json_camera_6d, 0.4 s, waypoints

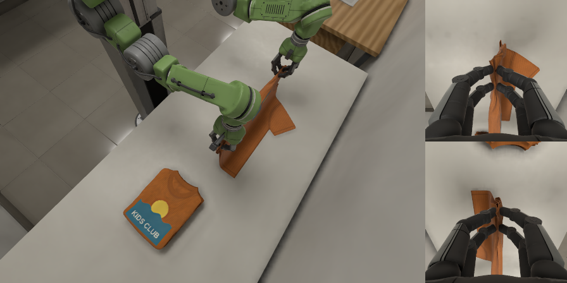R 42 2 677, -7 36 93, -81 -57 16, 1, tips 18 -4 146, 18 13 146, -18 11 147, -18 -7 147. L 282 -291 813, -8 36 93, 80 58 -16, 1, tips 18 6 147, 18 -11 147, -18 -10 147, -18 7 147. Base. Camera 1622, 8 -36 -93
{"right": {"position": [0.042, 0.002, 0.677], "rotation": [-0.586, 0.738, -0.335, -0.807, -0.569, 0.158], "gripper": 0.001, "thumb": [0.018, -0.004, 0.146], "index": [0.018, 0.013, 0.146], "middle": [-0.018, 0.011, 0.147], "ring": [-0.018, -0.007, 0.147]}, "left": {"position": [0.282, -0.291, 0.813], "rotation": [0.594, -0.733, 0.332, 0.800, 0.579, -0.156], "gripper": 0.001, "thumb": [0.018, 0.006, 0.147], "index": [0.018, -0.011, 0.147], "middle": [-0.018, -0.010, 0.147], "ring": [-0.018, 0.007, 0.147]}, "base": [0.000, 0.000, 0.000]}

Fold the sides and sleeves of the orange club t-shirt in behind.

{"right": {"position": [0.046, 0.004, 0.670], "rotation": [-0.593, 0.733, -0.334, -0.802, -0.575, 0.162], "gripper": 0.000, "thumb": [0.018, 0.022, 0.129], "index": [0.018, -0.026, 0.122], "middle": [-0.018, -0.027, 0.122], "ring": [-0.018, 0.031, 0.120]}, "left": {"position": [0.286, -0.290, 0.807], "rotation": [0.601, -0.724, 0.338, 0.795, 0.585, -0.160], "gripper": 0.000, "thumb": [0.018, -0.021, 0.130], "index": [0.018, 0.028, 0.121], "middle": [-0.018, 0.028, 0.121], "ring": [-0.018, -0.031, 0.120]}, "base": [-0.001, 0.000, 0.000]}
